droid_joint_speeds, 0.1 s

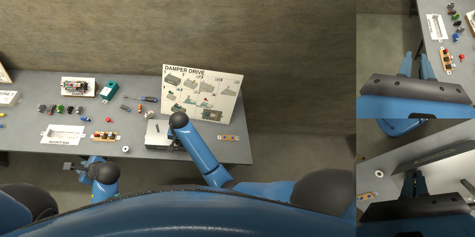R joints -32 3 102 0 -105 46, 393 -19 101, 0 0 -100, 25 97 0, 9. L joints 0 -38 138 -47 -82 -111, 259 377 204, 26 72 -64, 94 -34 0, 22. Torso joints 833. Base. Camera 94 -3 881, 49 -2 -87, -4 -100 0

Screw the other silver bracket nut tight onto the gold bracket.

[-0.01, 0.04, -0.05, -0.01, 0.00, 2.22, 1.00, 0.00, 0.00, 0.00, 0.00, 0.00, 0.00, 0.77, 0.000, 0.000, 0.000, 0.00]
